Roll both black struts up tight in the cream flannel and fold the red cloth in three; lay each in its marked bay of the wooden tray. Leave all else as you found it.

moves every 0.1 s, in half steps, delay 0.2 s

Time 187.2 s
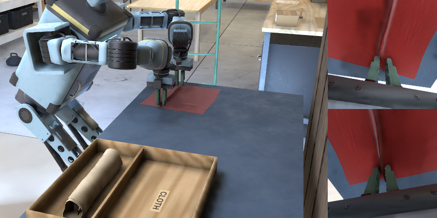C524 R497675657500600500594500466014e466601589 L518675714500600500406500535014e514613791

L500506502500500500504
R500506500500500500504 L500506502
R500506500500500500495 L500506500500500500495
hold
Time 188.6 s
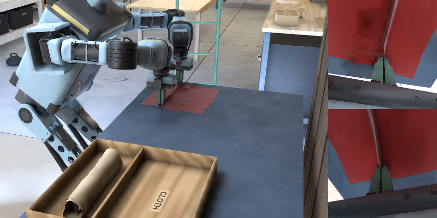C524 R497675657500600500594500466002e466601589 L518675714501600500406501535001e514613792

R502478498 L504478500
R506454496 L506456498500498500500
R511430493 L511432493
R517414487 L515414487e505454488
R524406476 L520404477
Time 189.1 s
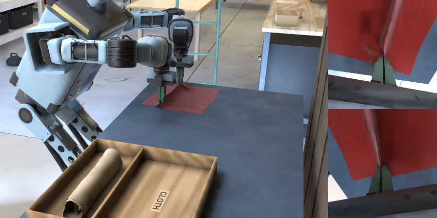C524 R498670657500600500594500466002e465598589 L519670714501600500406501534001e514611792

R529404466500498502500 L526402468
R531408458 L531406460
R536406452 L533406456
R538408451e480462495 L533408454e506450440
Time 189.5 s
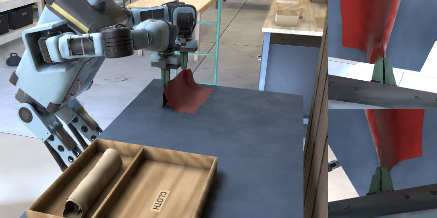C524 R503650652500600500594500466002e462589587 L523650710501600500406501534001e516602787

R538408451e482462501 L534408452500498500500e506450440
R536408450e488466505 L533408454e500448438
R536410452500498498500e491468509 L533410454e494436439
R533420456e495470514 L531418458e488436443
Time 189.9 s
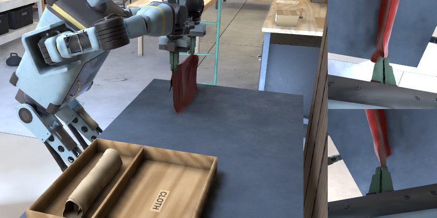C524 R511630642499600500594501467002e458581586 L531630699500600500406500533001e518592774

R527430462 L529428464e488452447
R522444470 L522444472
R518458475 L518458479
R509478487 L509478491
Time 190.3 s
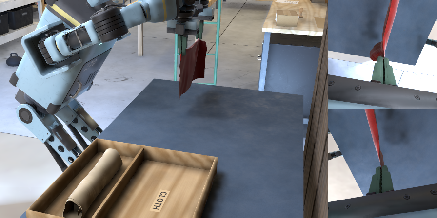C524 R518612633500600501595501468002e457575589 L538612690500600500406500533001e516579761

L502494498
hold
hold
hold
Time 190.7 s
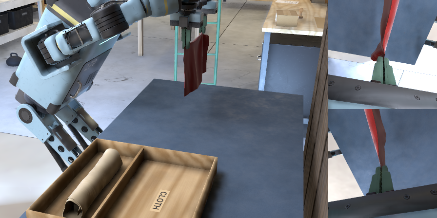C524 R520607629500600501595500468002e457573590 L540606687500600500406500533001e515577756

hold
hold
hold
hold
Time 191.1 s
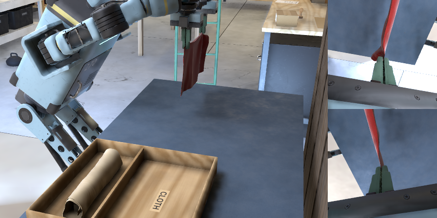C524 R520607629500600501595500468002e457573590 L540606687500600500406500533001e515577756

hold
hold
hold
hold
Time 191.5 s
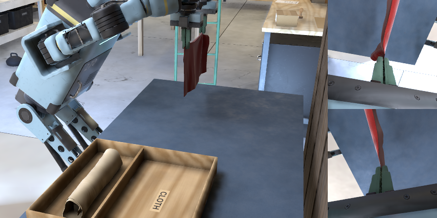C524 R520607630500600501595500468002e457573590 L540606687500600500406500533001e515577757

hold
hold
hold
hold
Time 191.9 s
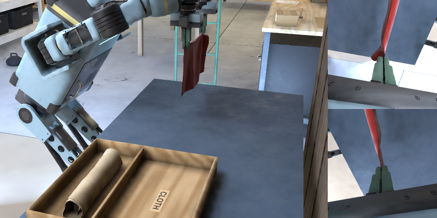C524 R520607629500600501595500467002e457573590 L540607687500600500406500533001e515577757

hold
hold
hold
hold
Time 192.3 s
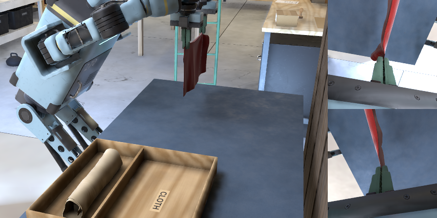C524 R520607629500600501595500467002e457573590 L540607687500600500406500533001e515577757

hold
hold
hold
hold
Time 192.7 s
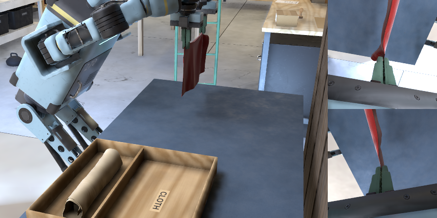C524 R520607629500600501595500467002e457573590 L540607687500600500406500533001e515577757

hold
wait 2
B500499500
B500498500
B500496500
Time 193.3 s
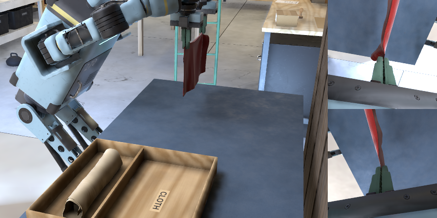C524 R520607629500600501595500467002e457573590 L540607687500600500406500533001e515577757

B500494500
B500492500
B500490501
B501488501
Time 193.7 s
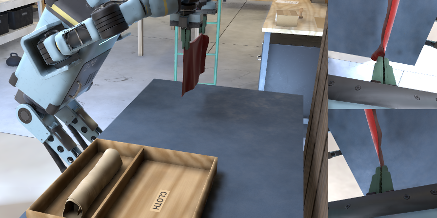C524 R520607628500600501595500467002e456573589 L539607686500600500406500533001e515577755

B501487501
B500485500
B500483500
B501481501
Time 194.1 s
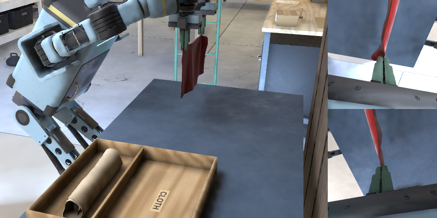C524 R519607624500600501595500468002e455573584 L538607681500600500405500533001e513577751

B501479501
B501477501
B500476501
B500474501
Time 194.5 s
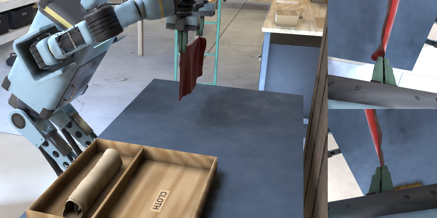C524 R516607616500600501595500468002e453573577 L536607674500600500405500532001e511577743

B501473501
R500500498 B501471501
B501470502
B501469502
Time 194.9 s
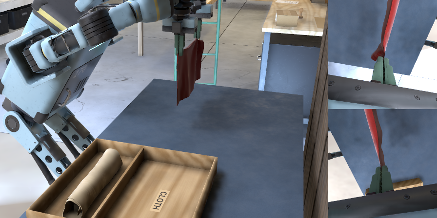C524 R513607606500600501595500468002e450573566 L532606664500600500405500532001e507577733

B501468501
B501467501
B501465502
B501464502
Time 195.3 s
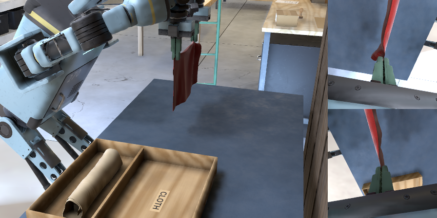C524 R510607593500600501595500469002e447573554 L529606652500600500405500532001e503577720

B501463501
B501463501
B501462502
B501461502
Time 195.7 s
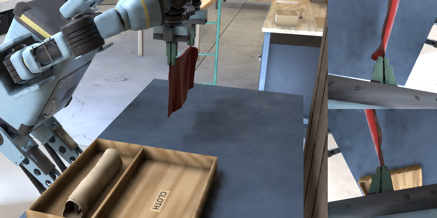C524 R506607579500600501595500469002e443573539 L524607637500600500405500531001e499577706

B501460502
B501460501
B501460501
B501460502
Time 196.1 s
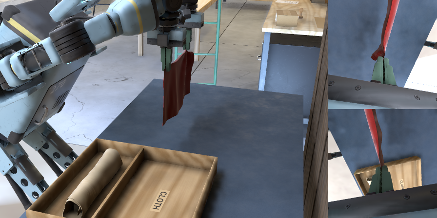C524 R502607563500600501595500470002e439573523 L520607622500600500405500531001e494577690

B501459502
B501459502
B501459502
B501459502
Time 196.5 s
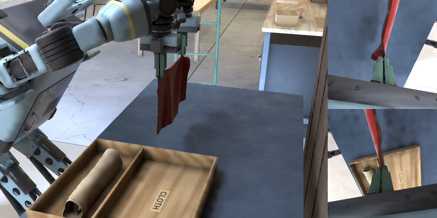C524 R497607547500600501595500470002e435573506 L515607606500600500405500530001e489577674

B501459502
B501460501
B501460501
B501461502
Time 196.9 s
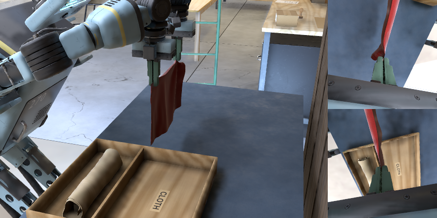C524 R493607531500600501596500471002e430573489 L510607589500600500405500530001e483577657

B501461502
B501462502
B501462502
B501463501
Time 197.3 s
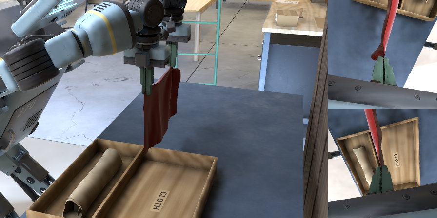C524 R488607515500600501596500471002e426573473 L506607573500600500404500529001e479577641

B501464501
B501465501
B501466502
B501468502
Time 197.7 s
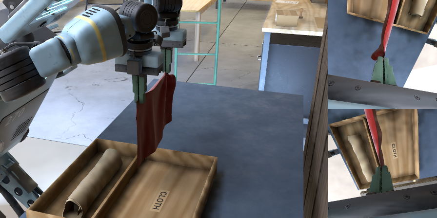C524 R484607499500600501596500471002e423573458 L501607558500600500404500529001e474577626

B501469501
B501470501
B501471501
B501473501
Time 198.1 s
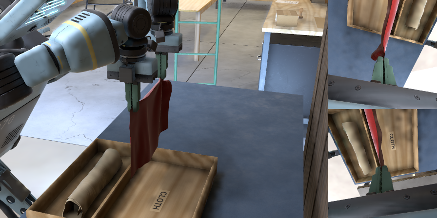C524 R481607486500600501596500472002e420573444 L498607545500600500404500529001e470577613

B501474501
B500476501
B500478501
B501479501
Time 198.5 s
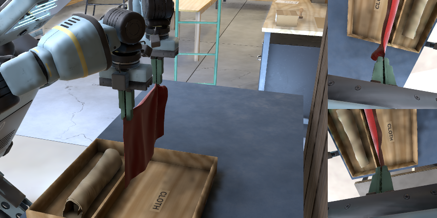C524 R478607475500600501596500472002e417573433 L495607534500600500404500528001e467577602

B501481501
B500483501
B500484501
B500486501
